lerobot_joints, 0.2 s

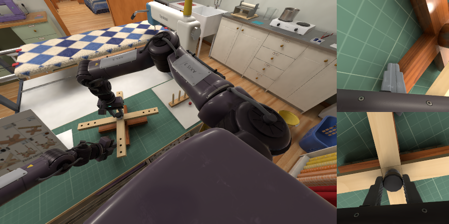R joints 97 16 -111 70 -73 13 -1, 570 -95 126, 0 0 -100, 56 83 0, 34. L joints 86 32 -125 98 -19 -3 -12, 475 4 20, 17 -55 -82, 24 -78 57, 0. Torso joints 776. Base. Head -44 54. Camera 109 -50 657, 42 -41 -81, -69 -72 0
{"right_j1.pos": 96.9, "right_j2.pos": 15.9, "right_j3.pos": -111.4, "right_j4.pos": 70.2, "right_j5.pos": -73.3, "right_j6.pos": 12.7, "right_j7.pos": -0.8, "right_grip.pos": 31, "left_j1.pos": 85.9, "left_j2.pos": 31.7, "left_j3.pos": -125.2, "left_j4.pos": 98.2, "left_j5.pos": -18.6, "left_j6.pos": -2.6, "left_j7.pos": -11.7, "left_grip.pos": 0, "t1.pos": 775.8, "forward.pos": 0.0, "left.pos": 0.0, "turn_left.pos": 0.0, "pan.pos": -43.8, "tilt.pos": 54.1}

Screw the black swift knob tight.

{"right_j1.pos": 97.3, "right_j2.pos": 15.7, "right_j3.pos": -112.6, "right_j4.pos": 70.5, "right_j5.pos": -72.4, "right_j6.pos": 13.3, "right_j7.pos": 28.2, "right_grip.pos": 0, "left_j1.pos": 86.0, "left_j2.pos": 31.8, "left_j3.pos": -125.2, "left_j4.pos": 98.3, "left_j5.pos": -18.7, "left_j6.pos": -2.5, "left_j7.pos": -11.6, "left_grip.pos": 0, "t1.pos": 775.2, "forward.pos": 0.0, "left.pos": 0.0, "turn_left.pos": 0.0, "pan.pos": -43.7, "tilt.pos": 54.1}
